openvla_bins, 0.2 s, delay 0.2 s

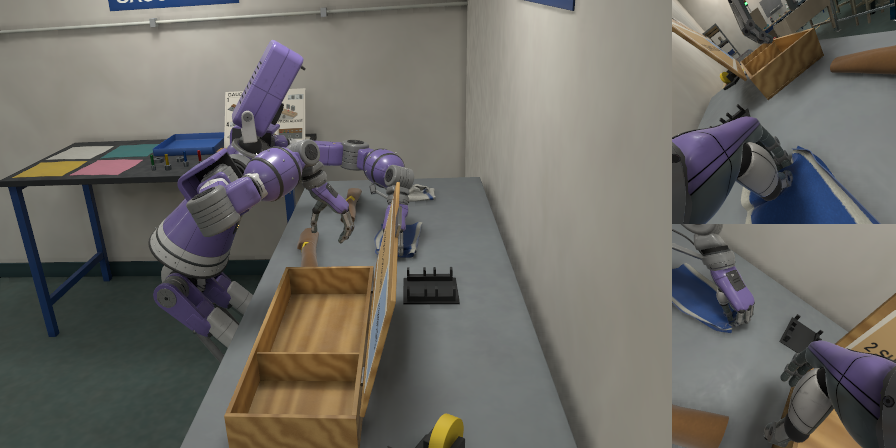R -19 21 1628, -19 89 40, 97 24 -8, 60, tips 15 9 124, 21 84 125, 4 84 125, -12 85 122. L 165 81 1822, 6 93 36, 21 -37 91, 0, tips 16 -44 121, 21 -58 124, 4 -56 124, -12 -56 121. Base. Camera 1628, -6 -93 -37

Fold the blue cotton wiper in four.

128 128 128 128 128 128 158 128 128 128 128 128 128 128 128 128 128 128 128 128 128 128 128 128 128 0 128 127 128 128 129 128 127 129 129 128 128 128 128 128 128
